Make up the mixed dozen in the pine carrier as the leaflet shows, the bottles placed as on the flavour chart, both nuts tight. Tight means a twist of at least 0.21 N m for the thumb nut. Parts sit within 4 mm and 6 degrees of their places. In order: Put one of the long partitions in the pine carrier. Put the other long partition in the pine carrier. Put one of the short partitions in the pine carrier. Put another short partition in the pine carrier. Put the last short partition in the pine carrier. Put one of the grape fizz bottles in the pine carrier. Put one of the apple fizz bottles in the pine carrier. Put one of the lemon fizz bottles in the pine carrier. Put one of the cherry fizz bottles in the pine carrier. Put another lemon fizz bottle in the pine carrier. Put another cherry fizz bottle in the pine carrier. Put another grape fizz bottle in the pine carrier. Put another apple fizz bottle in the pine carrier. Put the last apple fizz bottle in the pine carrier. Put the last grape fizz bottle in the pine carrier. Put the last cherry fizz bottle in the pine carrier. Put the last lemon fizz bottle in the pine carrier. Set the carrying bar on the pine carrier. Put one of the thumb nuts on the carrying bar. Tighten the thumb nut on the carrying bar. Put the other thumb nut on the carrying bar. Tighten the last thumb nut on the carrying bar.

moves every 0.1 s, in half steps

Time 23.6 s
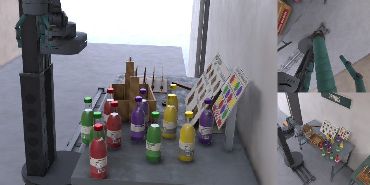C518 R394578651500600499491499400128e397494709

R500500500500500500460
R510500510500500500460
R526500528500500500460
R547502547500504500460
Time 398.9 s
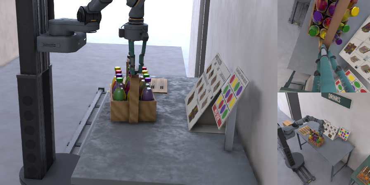C518 R498601649501600500541500591029e468520701

R501500501501510501500
hold
hold
R500500500500514500500
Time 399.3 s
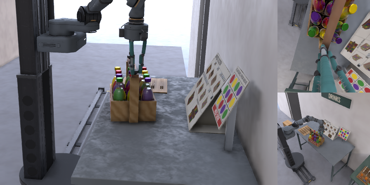C518 R498601649500600500545500589029e469520700

R500500500500524500500
R501500501500520500500
hold
hold
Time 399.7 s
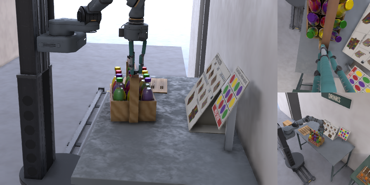C518 R498601649500600500554500584029e469521701

R501500501500502500531
hold
hold
hold
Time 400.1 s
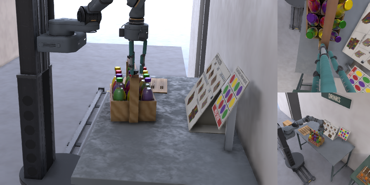C518 R498601650500600500555500584040e469521701

hold
hold
R499500499
hold
R500498500
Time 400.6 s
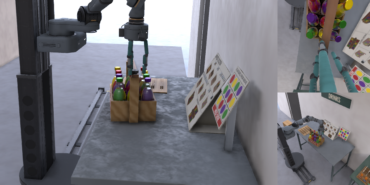C518 R498601649500600500555500583060e469521701

R500482500
R499464501
R494448506
R488436513
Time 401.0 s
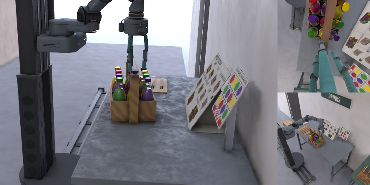C518 R497593650500600500555500583060e468517701

R474434525
R464438538
R464448538
R470460532
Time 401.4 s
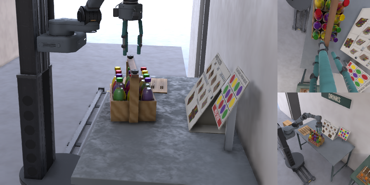C518 R491580657501600499555500583060e462507709

R479474522
R486484515
hold
R497498503
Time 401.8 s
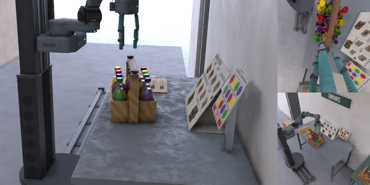C518 R487575660501600499555500583060e460504713

hold
hold
hold
hold
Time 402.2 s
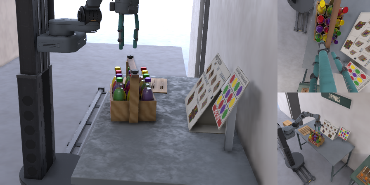C518 R487575660500600500555500583060e460504713

hold
hold
hold
hold
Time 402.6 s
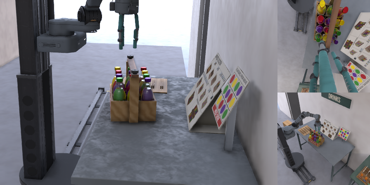C518 R487575660500600500555500583060e460504713

done
